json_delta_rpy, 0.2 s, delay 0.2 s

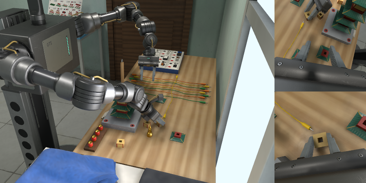R 635 27 25, 44 45 -78, 72 -69 0, 35. L 520 198 157, 12 -62 -77, -98 -19 0, 52. Base. Camera 803 -933 762, -25 82 -51, 96 29 1

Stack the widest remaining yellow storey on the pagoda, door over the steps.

{"right": {"position": {"x": 0.2, "y": -0.4, "z": 6.5}, "grip": 0.00}}
